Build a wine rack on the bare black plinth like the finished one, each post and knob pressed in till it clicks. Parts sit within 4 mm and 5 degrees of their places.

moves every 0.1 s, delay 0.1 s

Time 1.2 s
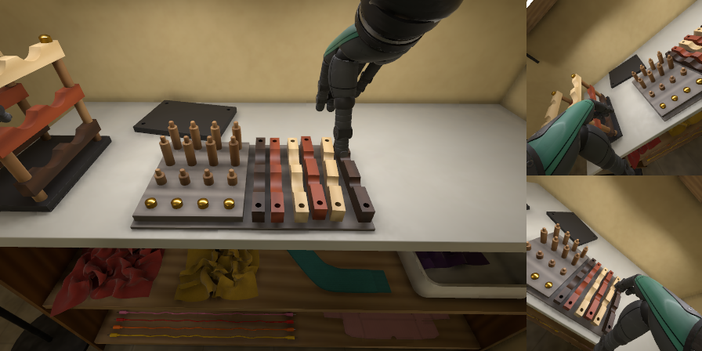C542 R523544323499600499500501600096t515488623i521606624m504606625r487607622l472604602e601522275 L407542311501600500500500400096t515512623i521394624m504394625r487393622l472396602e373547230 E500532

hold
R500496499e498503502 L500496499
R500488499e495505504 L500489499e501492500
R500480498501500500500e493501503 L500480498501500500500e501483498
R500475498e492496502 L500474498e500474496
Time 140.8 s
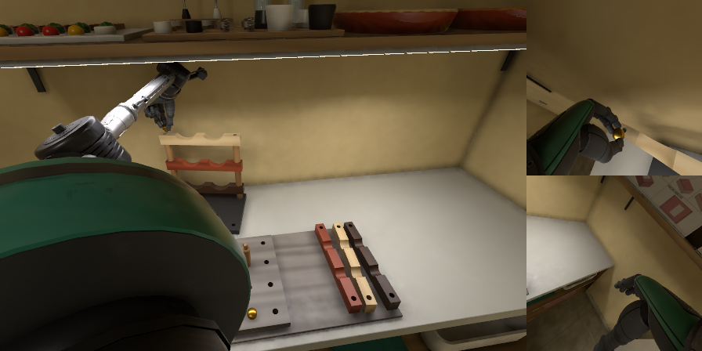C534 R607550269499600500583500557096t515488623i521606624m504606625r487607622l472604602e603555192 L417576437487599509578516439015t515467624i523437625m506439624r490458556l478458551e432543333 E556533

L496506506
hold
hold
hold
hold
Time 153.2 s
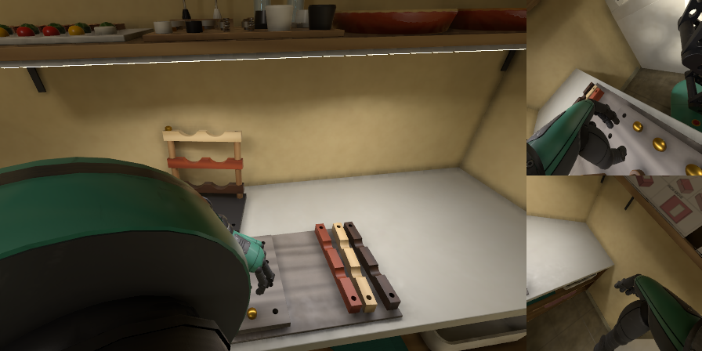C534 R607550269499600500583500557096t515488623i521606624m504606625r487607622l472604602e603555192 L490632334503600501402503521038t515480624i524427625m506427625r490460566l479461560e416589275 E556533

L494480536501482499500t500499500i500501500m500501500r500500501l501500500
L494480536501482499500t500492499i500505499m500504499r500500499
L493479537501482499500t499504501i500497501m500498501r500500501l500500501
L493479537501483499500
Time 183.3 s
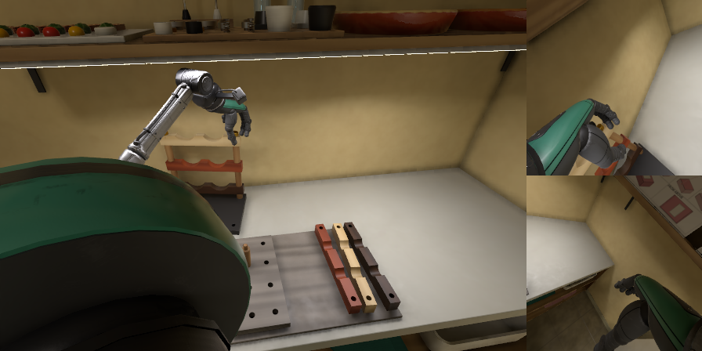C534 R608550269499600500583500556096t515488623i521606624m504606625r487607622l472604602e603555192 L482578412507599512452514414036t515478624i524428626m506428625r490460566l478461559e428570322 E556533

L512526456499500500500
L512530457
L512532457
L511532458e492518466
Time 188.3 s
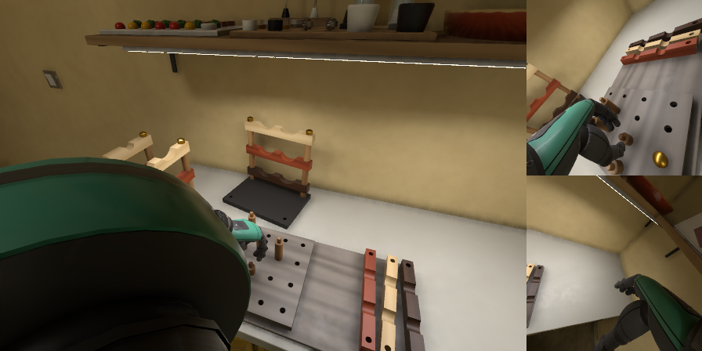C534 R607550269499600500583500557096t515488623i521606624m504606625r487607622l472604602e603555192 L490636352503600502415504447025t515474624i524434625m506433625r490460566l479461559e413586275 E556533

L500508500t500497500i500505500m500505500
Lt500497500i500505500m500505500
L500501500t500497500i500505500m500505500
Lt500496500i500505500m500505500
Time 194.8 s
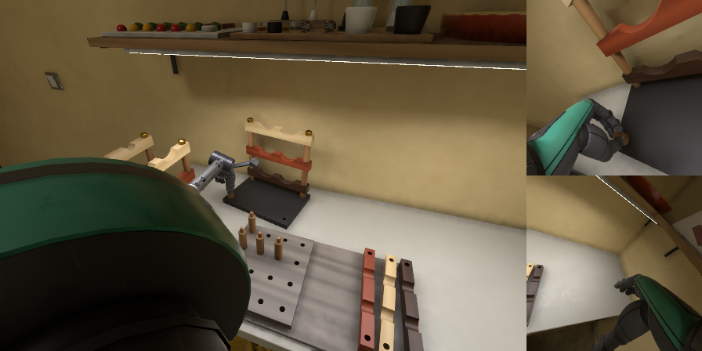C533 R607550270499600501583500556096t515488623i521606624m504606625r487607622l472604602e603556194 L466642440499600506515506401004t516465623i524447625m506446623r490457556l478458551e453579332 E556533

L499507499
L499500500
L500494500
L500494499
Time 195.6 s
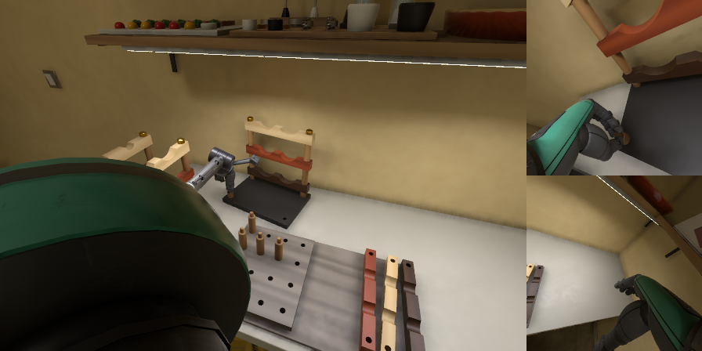C534 R607550269499600500583500557096t515488623i521606624m504606625r487607622l472604602e603555192 L466641437499600503516503401003t516464624i523447625m506446625r490457556l478458551e451579329 E556533

L499500500t500497499i500502499m500502499
Lt500501500i500499500m501499500
L500491499i500498500m501498501
L500480498t500501500i500498500m500497500
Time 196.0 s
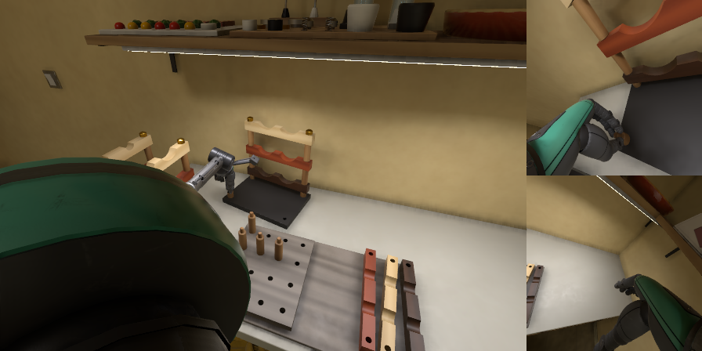C534 R607550269499600500583500557096t515488623i521606624m504606625r487607622l472604602e603555192 L466641437499600504516504401006t516466624i524446626m506445625r490457556l478458551e451579330 E556533

L501476487500505500500t500502500i500498500m500497500
L503477475500511500500t500508500i500489500m500490500r500501502l501502502
L505482465499515500500t499512500i500485500m500487500r500502506l500501503
L506488459499518500500t499509500i500487500m500489500r500501505l501502506
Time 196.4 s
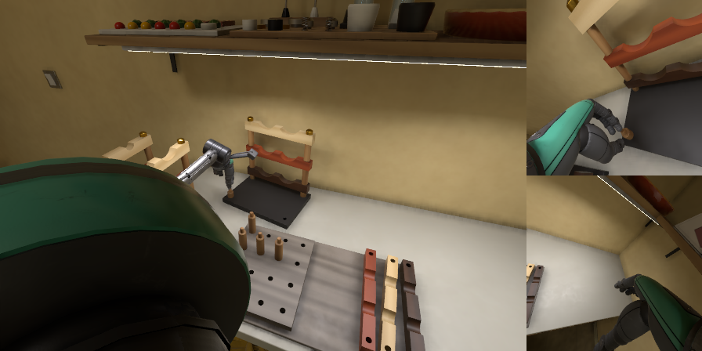C534 R608550269499600500583501557096t515488623i521606624m504606625r487607622l472604602e603555192 L467631431499600504505505400017t516471624i524440625m506438625r490458558l478459552e441579325 E556533

L506492457499519500500t499504500r500501503
L505492458499519500500r500500502l500500503e470503471
L505492458499519500500r500500502l500500502e474502472
L505492458499519500500r500500502l500500502e478502472
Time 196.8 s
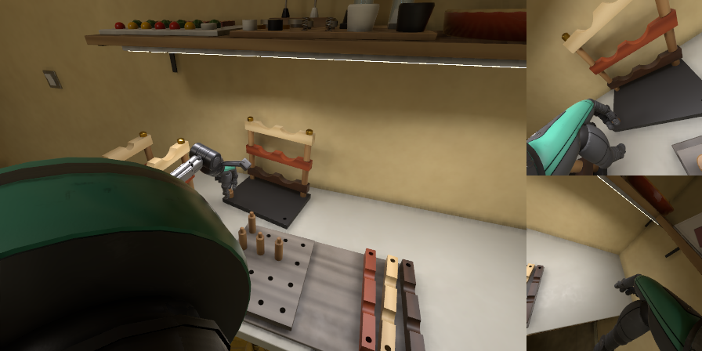C534 R608550269499600500583500556096t515488623i521606624m504606625r487607622l472604602e603555192 L470627413500600504478504403033t515477624i524430625m506430625r490459563l478460557e426581313 E556533

L504492458499519500500r500500502
L504492458499519500500r500500502
L505492458499518500500
L506493457499518500500r500501501
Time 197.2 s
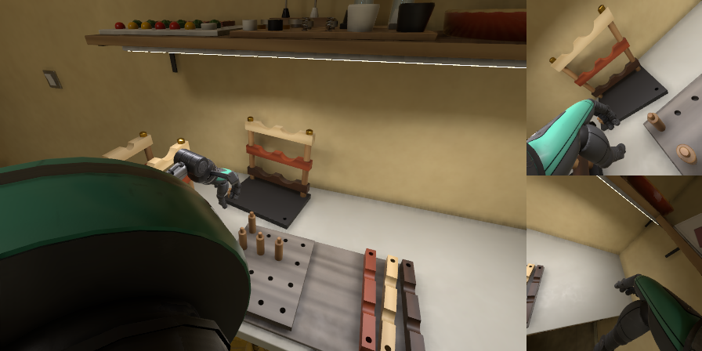C534 R607550269499600500582500557096t515488623i521606624m504606625r487607622l472604602e603555192 L472623394501600504452504413033t515477624i524430625m506430625r490459565l479461559e418582300 E556533

L506495457499519500500
L505497457498519500500
L505505455498518500500
L505514455499518500500
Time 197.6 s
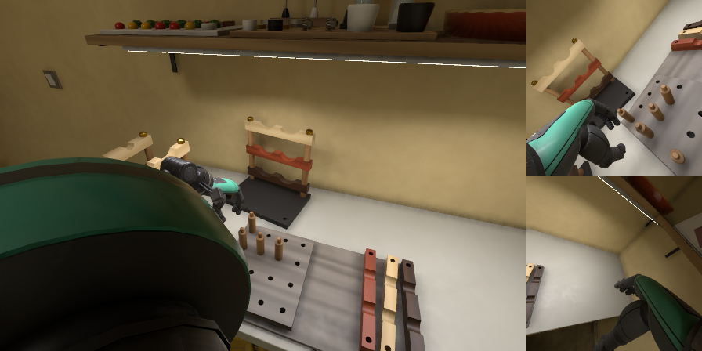C534 R608550269499600500583500557096t515488623i521606624m504606625r487607622l472604602e603555192 L475621373502600503427503431033t515477624i524430625m506430625r490460566l479461559e411581286 E556533

L504522458499515500500e500509468
L504526464499512500500e504512471
L503523476499508499500
L501518487499505499500
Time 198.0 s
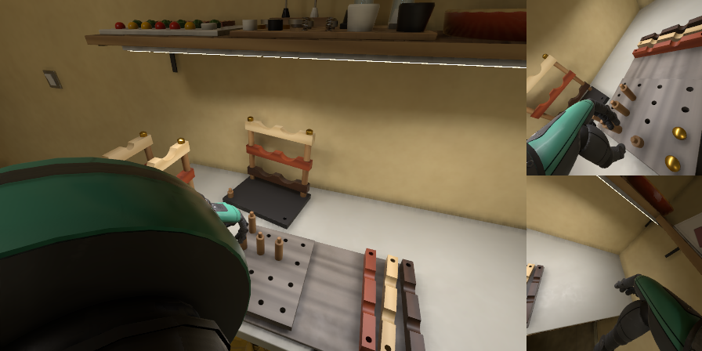C534 R607550269499600500583500556096t515488623i521606624m504606625r487607622l472604602e603555192 L477631358503600502416503446033t515477624i524430625m506430625r490460566l479461559e412584274 E556533

L501510495
hold
hold
hold
L498506500t500496500i500505500m500505500
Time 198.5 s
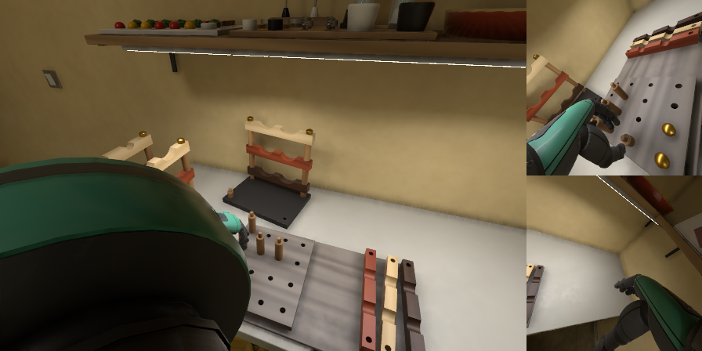C534 R607550269499600500583500557096t515488623i521606624m504606625r487607622l472604602e603555192 L478633357503600502415504448033t515477624i524430625m506430625r490460566l479461559e412584273 E556533

L497512501
L498514501t500496500i500505500m500505500
L499512501t500497500i500505500m500505500
L500508500t500497500i500505500m500505500
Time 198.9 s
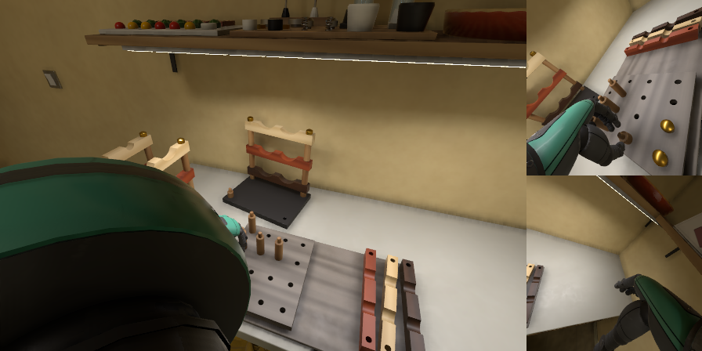C534 R607550269499600500582500557096t515488623i521606624m504606625r487607622l472604602e603555192 L477637357503600502415504448024t515473624i524435625m506434625r490460566l479461559e412585273 E556533

L500504500t500497500i500505500m500505500
Lt500496500i500505500m500505500
Lt500496500i500505500m500505500
Lt500496500i500506500m500505500
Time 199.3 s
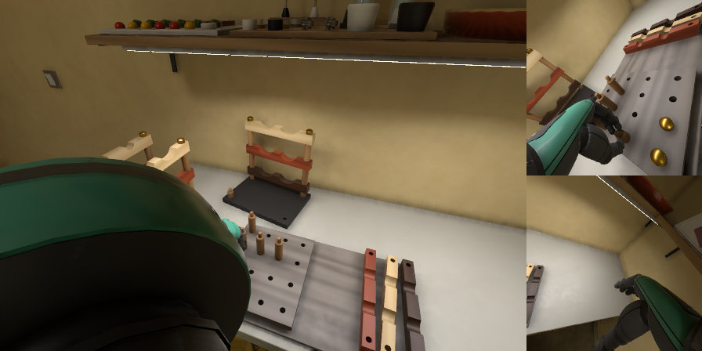C534 R607550269499600500583500557096t515488623i521606624m504606625r487607622l472604602e603555192 L477640357503600502415504448013t515469624i524441626m506441625r490460566l479461559e413586273 E556533

Lt500496500i500506500m500505500
Lt500496500i500506500m500505500
Lt500499499i499502499m500501499
L500499500t501495498i499503498m500502498r500500498l500500499
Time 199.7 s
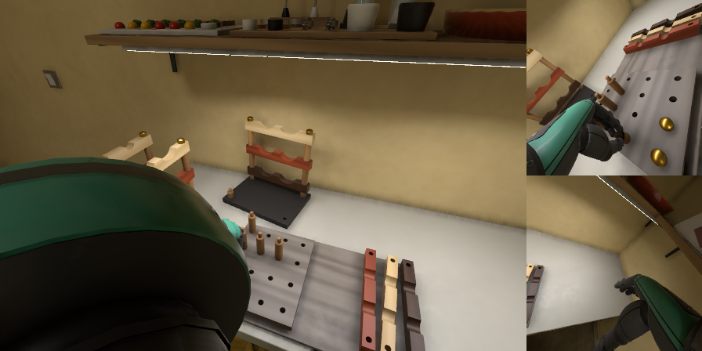C534 R607550269499600500583500557096t515488623i521606624m504606625r487607622l472604602e603555192 L477640357503600502415504448006t515467624i524446626m507446626r490460566l479461559e413586273 E556533

Li499502498m500501499r500500497l500500497
L499498500t501495499i500499499r500500497
Li500499499r500500497
L500498500i500499499r500499498l501499498
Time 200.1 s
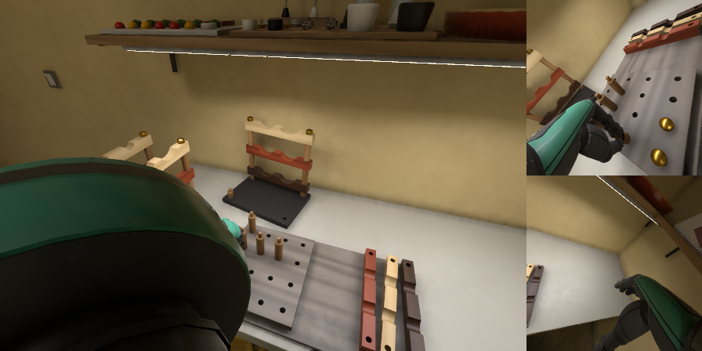C534 R607550269499600500583500557096t515488623i521606624m504606625r487607622l472604602e603555192 L477639357503600502415504448005t514468624i523449626m507446625r490460563l478460557e413586272 E556533

L500494500i500499499
L500486500
L502478501
L506471506
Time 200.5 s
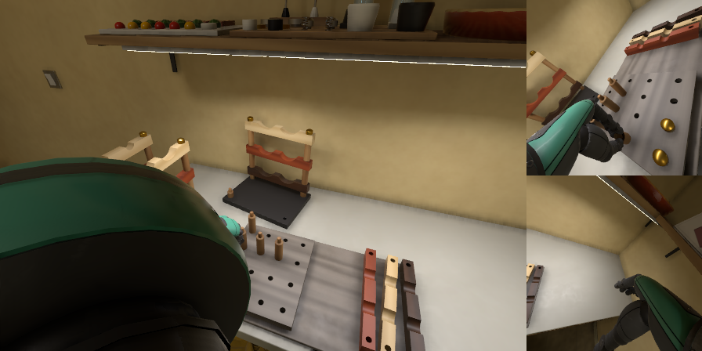C534 R607550269499600500583500557096t515488623i521606624m504606625r487607622l472604602e603555192 L477635357503600502415504447005t514467624i523449626m507446625r490459561l479460555e412584273 E556533

L511465512
L516459517
L520459523
L524465528
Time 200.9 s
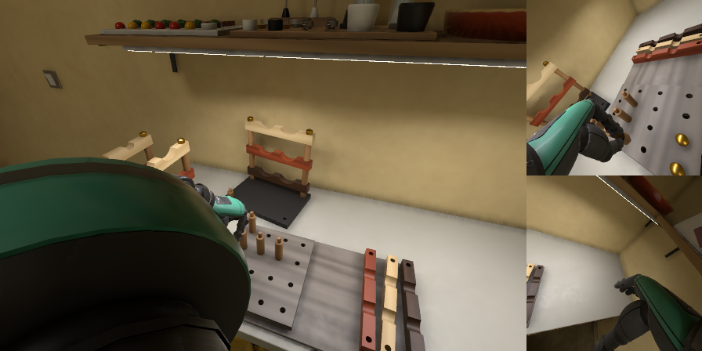C534 R607550269499600500583500557096t515488623i521606624m504606625r487607622l472604602e603555192 L482619363503600502415504448005t514467624i523449626m507446625r490459561l479459555e412582286 E556533

L527480532
L530502536
L531519538500500499500
L531526537t502494498i500499499r500500499
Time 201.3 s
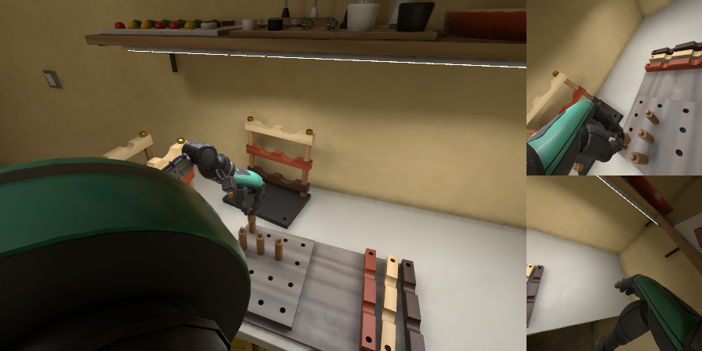C534 R607550269499600500583500557096t515488623i521606624m504606625r487607622l472604602e603555192 L492613376503600501415503448005t514467624i523449626m507446625r490459561l479459555e417580301 E556533

L531527536t502493498i500499499l500500499
L531528536i500499499r499499498
L530527536t502494499i500499499
L527525534i500499499
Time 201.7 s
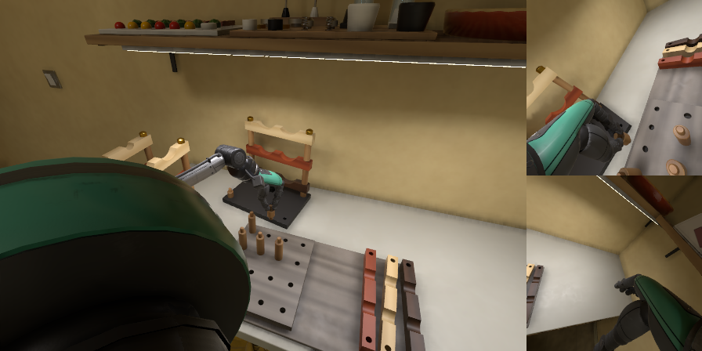C534 R607550269500600500583500556096t515488623i521606624m504606625r487607622l472604602e603555192 L507626394502600501415503448005t515467624i523449626m507446625r490459560l479459554e431576321 E556533

L522522528
L516519518
L510514509
L504507502
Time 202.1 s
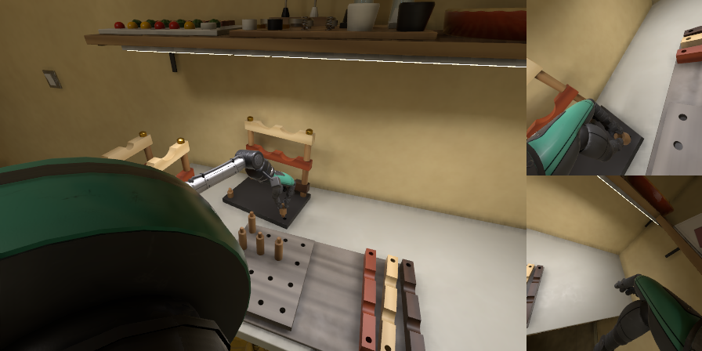C534 R607550269499600500583500556096t515488623i521606624m504606625r487607622l472604602e603555192 L515633404502600501415503448005t515467624i523448626m507446625r490458559l479459554e441577326 E556533

Lt502495499i500499499
Li500499499
Li500499499r500500501
L501501501i500499499
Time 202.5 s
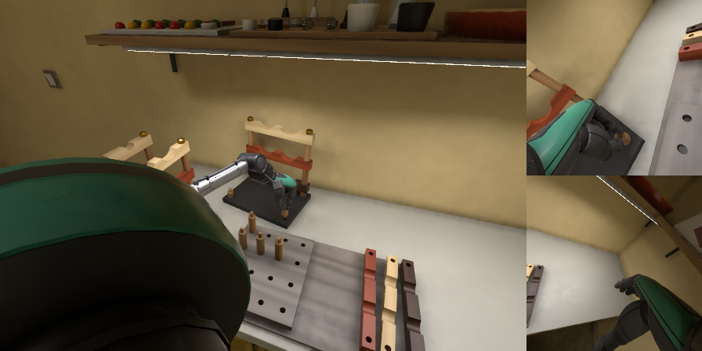C534 R607550269499600500583500556096t515488623i521606624m504606625r487607622l472604602e603555192 L516635405503600502415503448005t515467624i523448626m507446625r490458559l479459554e443579326 E556533

L501502503i501499499l500500501
L501503504
L500504502
L500505500
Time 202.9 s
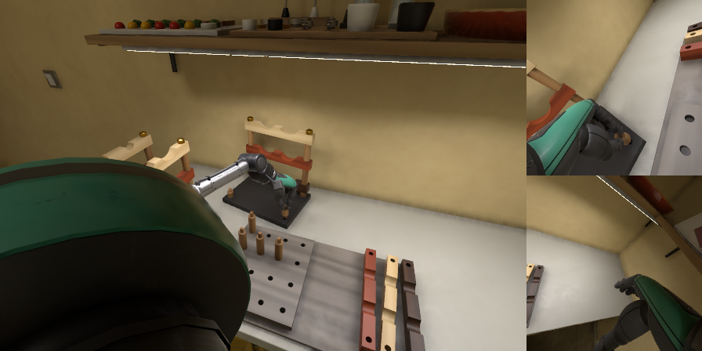C534 R607550269499600500583500557096t515488623i521606624m504606625r487607622l472604602e603555192 L516636406503600502415503448005t515467624i524449626m507446625r490458560l478459555e445579327 E556533

L500505500
L500505500
L501506499
L502505499
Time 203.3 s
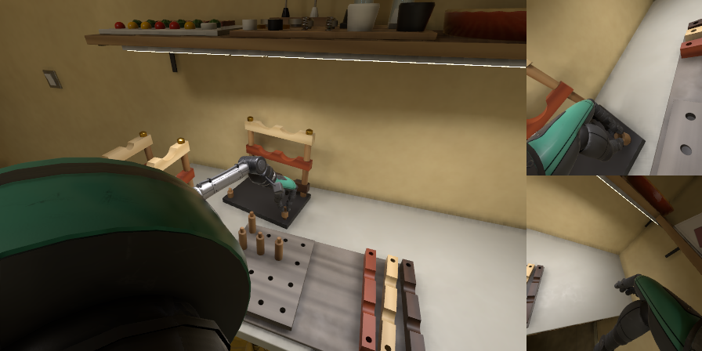C534 R607550269499600500583500557096t515488623i521606624m504606625r487607622l472604602e603555192 L516638406503600502415504448005t515467624i524449626m507446625r490458560l478459555e445580326 E556533

hold
hold
hold
L499503500t501493498i500499499
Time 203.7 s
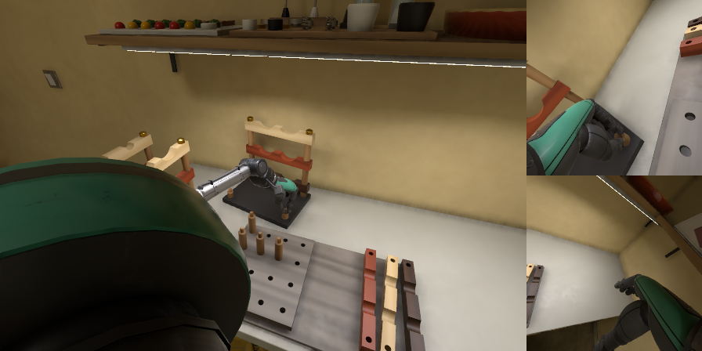C534 R607550269499600500583500557096t515488623i521606624m504606625r487607622l472604602e603555192 L517640406503600502415503448005t515467624i524449626m507446625r490458560l478459555e446580326 E556533

L499507500t501490497i499500499m499503499r500500499l501500499
L499513499i499501498m499503498r500499497l500499498
L499518498t501487496i499504498m499506498
L498520498t502486496m500506498r500499497l500499498
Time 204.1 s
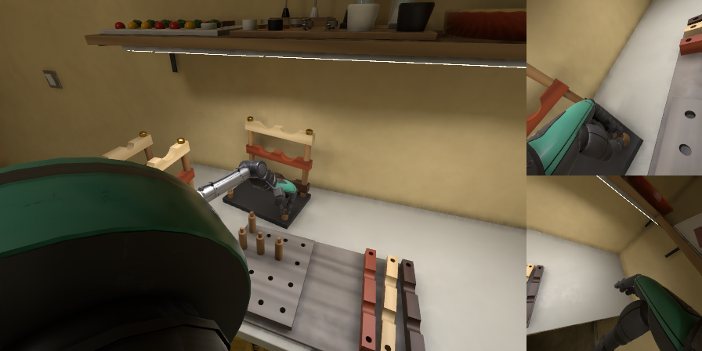C534 R607550269499600500583500557096t515488623i521606624m504606625r487607622l472604602e603555192 L517641407503600503415504448004t515466624i523449626m506446625r490458559l478459554e447581326 E556533

L497522498i499507497m500507498l500500498
L497524498t502484495i498507497
L497525498
hold
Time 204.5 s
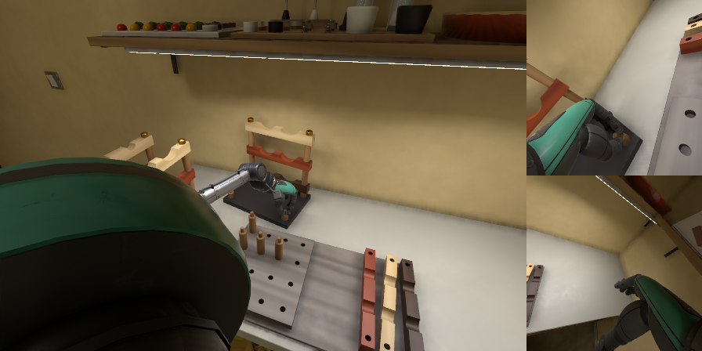C533 R608550270500600501583500557096t515488623i521606624m504606625r487607622l472604602e603555194 L517642408504600504415506448003t515466624i524449625m506447624r490457556l478458551e447582327 E556533

hold
L499516499
L499507500
L500500500
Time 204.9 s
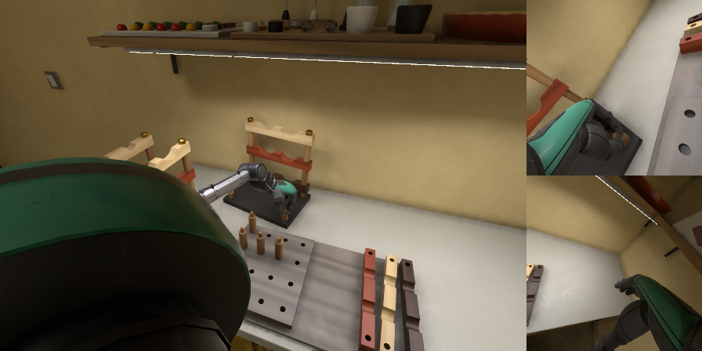C533 R608550269499600501583500556096t515488623i521606624m504606625r487607622l472604602e603555194 L517642408504600504415505448003t515466624i524448625m506447624r490457556l478459551e447582327 E556533

L500494500
L500494500r500499499
L501494500
Lm499508496
